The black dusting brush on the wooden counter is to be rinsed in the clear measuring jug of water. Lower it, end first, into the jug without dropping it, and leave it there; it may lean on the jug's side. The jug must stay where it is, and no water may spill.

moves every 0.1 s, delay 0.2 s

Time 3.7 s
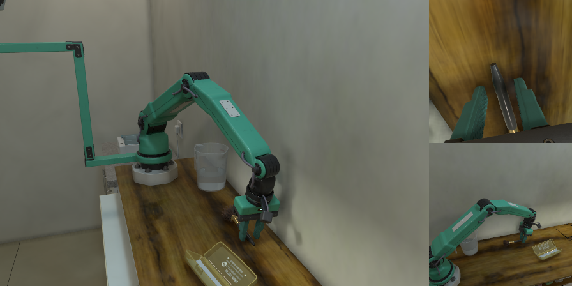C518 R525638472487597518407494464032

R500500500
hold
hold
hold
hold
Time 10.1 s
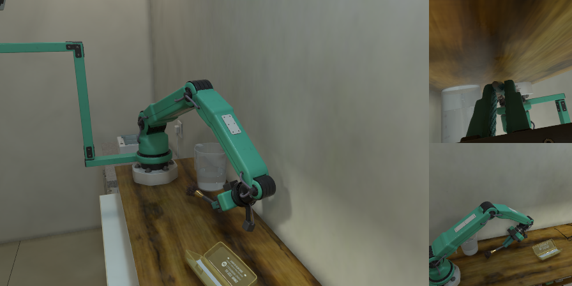C518 R502626504450557565422503438011

R491441535488490483500
R492441536487489483500
R492441537487488482500
R493441538486486481500
R494441539486485481500
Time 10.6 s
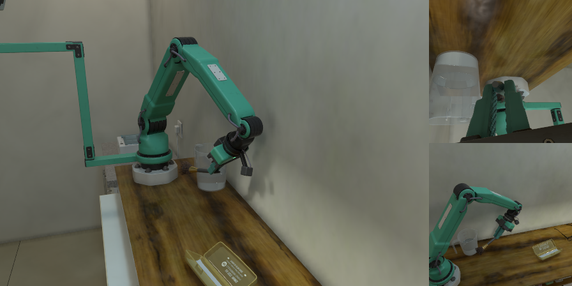C518 R499604516458576549431509428011

R496442541485484480500
R499443542484483480500
R502444544483482478500
R506448546482481476500
R509455549481480473500
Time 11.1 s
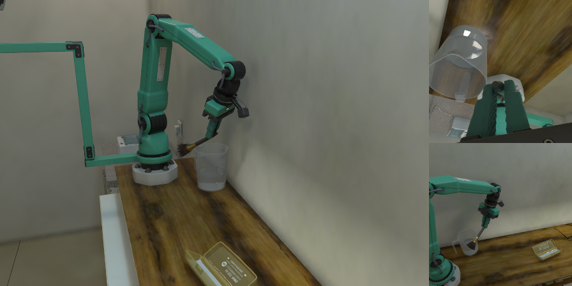C518 R497579534475594522452508413011

R512465550481479471500
R514477547483480470500
R515487542486482472500
R514494534490487478500
R511498526494491484500
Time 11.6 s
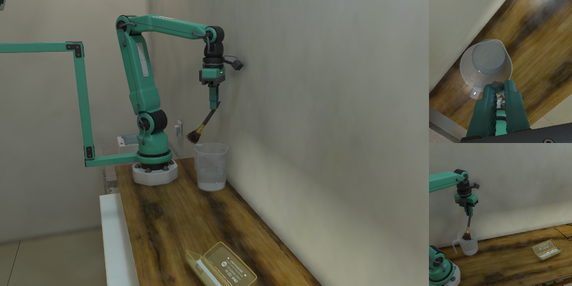C518 R501564552509600496478498402011

R507500516497495491500
R504500509
hold
hold
hold
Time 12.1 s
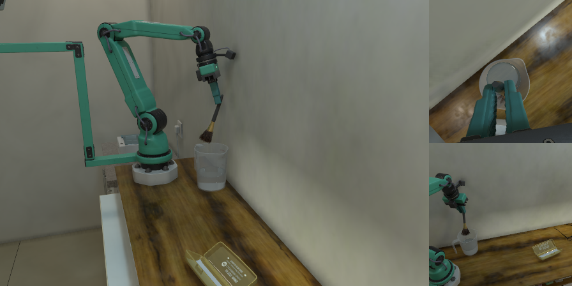C518 R505563560527596491488494401011

R500501500
R500510499
R500521499
R499539498501501502500
R499553497501501503500
R499563497501501504500
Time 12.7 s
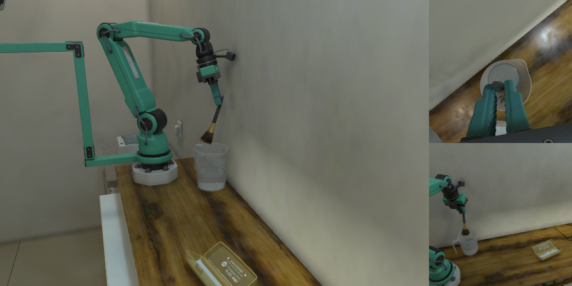C518 R505565560527596491488494401011

R500566497501501504500
R500562497501501504500
R500556497501502504500
R499547497501501503500
R499538498501501503500
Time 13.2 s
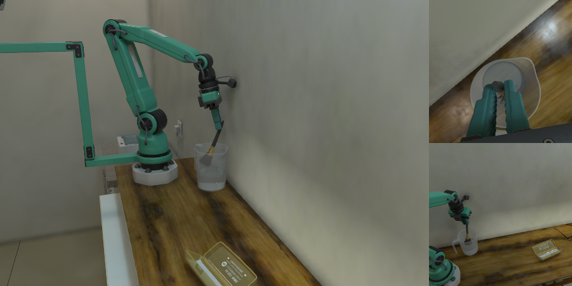C518 R505590559522597492487495401011

R500527499
R500518499
R500510499
hold
hold
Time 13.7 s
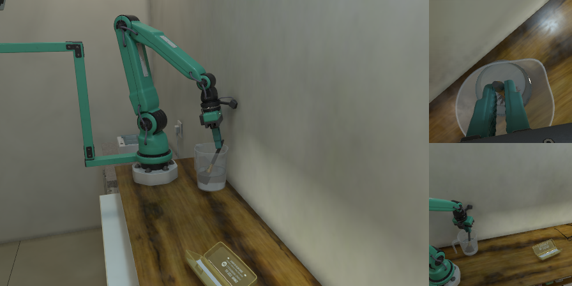C518 R505602558519598493486496401011

hold
hold
R500500501500500500515
hold
hold
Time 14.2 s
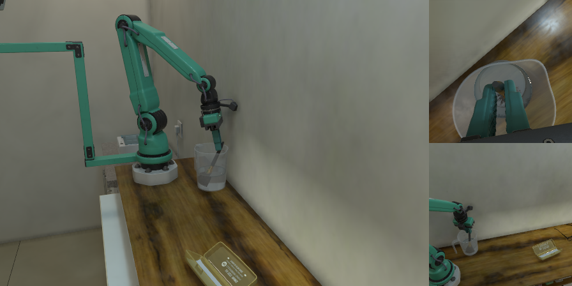C518 R505604558519598493486496401011

R500500500
R500496500
R499490500
R494478502
R486464505
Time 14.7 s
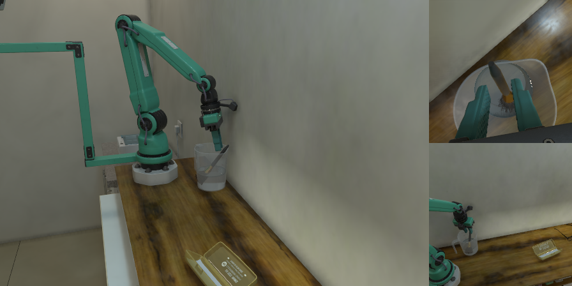C518 R505603558519598493486496401026

R477455509
R468452512
R466459513
R470469511
R479480508
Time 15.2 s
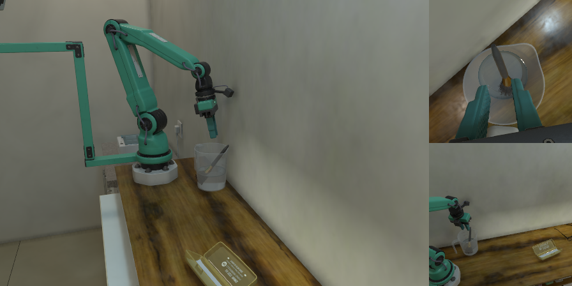C518 R498589561519598493486496401026

R488490504
R494496502
hold
hold
hold
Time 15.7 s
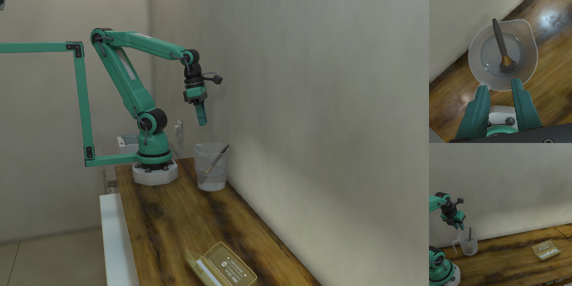C518 R491582563519598493486496401026

hold
hold
hold
hold
hold
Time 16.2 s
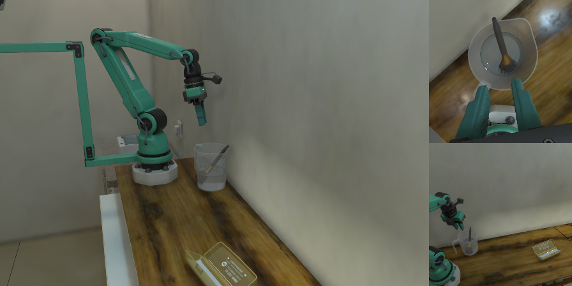C518 R491582564519598493486496401026

hold
hold
hold
hold
hold
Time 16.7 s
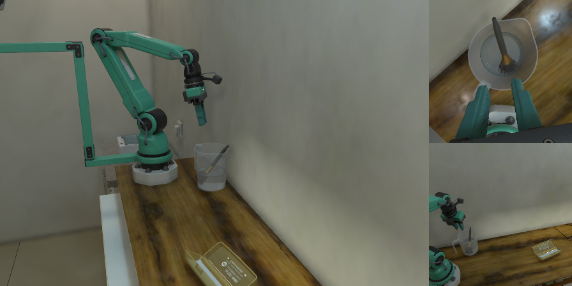C518 R491582564519598493486496401026

hold
hold
hold
hold
hold
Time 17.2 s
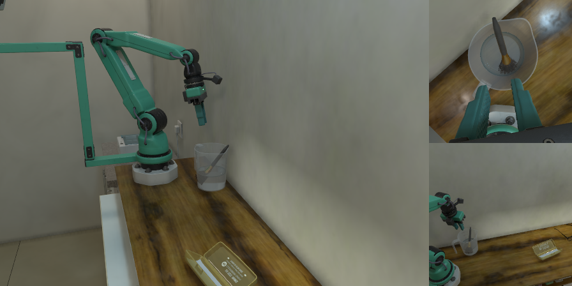C518 R491582564519598493486496401026

done
